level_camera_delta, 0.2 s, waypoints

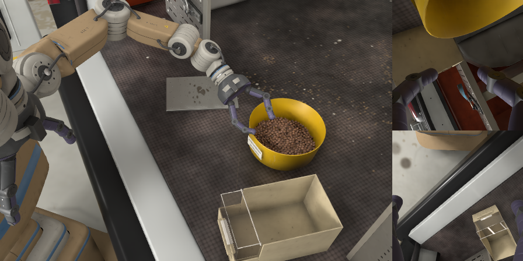R -232 464 300, 0 100 0, 33 0 94, 126, tips 0 -74 146, 0 74 147. L 167 734 633, 61 39 -69, 78 -41 47, 47, tips 0 32 146, 0 -32 147. Camera 888, 0 77 64, 100 1 0

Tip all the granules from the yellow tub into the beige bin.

R500500500500500500500 L497520499500500500492t500494500i500505500
